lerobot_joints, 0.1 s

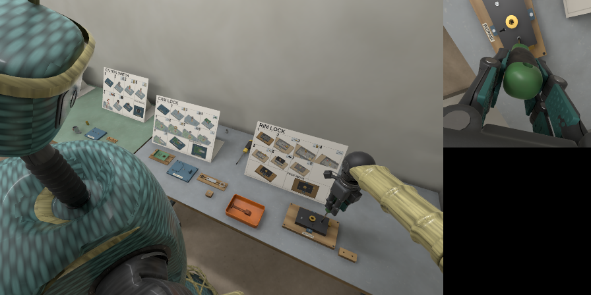R joints 106 45 61 106 95 71 -21, 731 -213 205, 0 -3 -100, 98 -20 1, 30. Torso joints 808. Base. Camera 143 -341 976, 39 59 -71, 82 -58 -3
{"j1.pos": 106.0, "j2.pos": 44.7, "j3.pos": 60.8, "j4.pos": 105.6, "j5.pos": 95.4, "j6.pos": 71.3, "j7.pos": -21.2, "grip.pos": 27, "t1.pos": 808.2, "forward.pos": 0.0, "left.pos": 0.0, "turn_left.pos": 0.0}

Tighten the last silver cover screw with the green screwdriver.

{"j1.pos": 106.3, "j2.pos": 44.5, "j3.pos": 60.0, "j4.pos": 106.0, "j5.pos": 96.2, "j6.pos": 71.0, "j7.pos": 4.4, "grip.pos": 20, "t1.pos": 807.8, "forward.pos": 0.1, "left.pos": 0.0, "turn_left.pos": 0.0}
